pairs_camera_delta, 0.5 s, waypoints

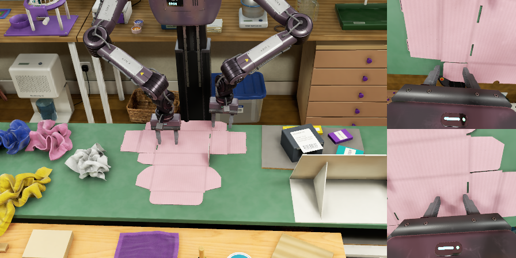R -100 46 1785, 5 76 65, -100 -1 8, 56. L 114 -19 1834, -3 76 65, -100 -7 3, 56. Base. Camera 1203, -5 -76 -65

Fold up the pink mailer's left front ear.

R: position x=+1 y=+9 z=+8 rotation rx=+0.1 ry=+0.1 rz=+0.0 grip=+1 | L: position x=-10 y=+6 z=+7 rotation rx=+0.1 ry=+0.0 rz=+0.0 | base forward=+0 left=+0 turn_left=+0.0
